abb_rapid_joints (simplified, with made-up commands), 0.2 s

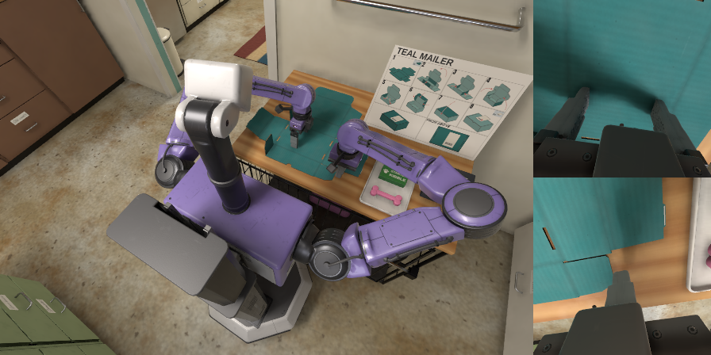R joints 136 47 51 125 -41 -86 89, 398 -166 37, 0 0 -100, 0 -100 0, 0. L joints 119 18 60 91 -37 -84 -5, 504 44 15, 0 0 -100, -100 0 0, 86. Torso joints 438. Base. Camera -126 -226 798, 43 31 -85, 50 -86 -7
T_ROB_R: MoveAbsJ [135.8,47.3,51.3,124.9,-41.0,-86.3,88.8], v10, fine, tool0;
T_ROB_R: g_MoveTo 0.0;
T_ROB_L: MoveAbsJ [118.8,17.8,59.5,90.7,-36.8,-84.5,-5.1], v10, fine, tool0;
T_ROB_L: g_MoveTo 85.8;
Set_torso [437.8];
Set_base [0.0,0.0,0.0];

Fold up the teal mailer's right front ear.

T_ROB_R: MoveAbsJ [135.5,47.2,51.3,124.1,-40.8,-86.4,88.3], v20, fine, tool0;
T_ROB_L: MoveAbsJ [117.7,17.5,58.9,90.7,-38.1,-83.1,-5.1], v30, fine, tool0;
Set_torso [436.8];
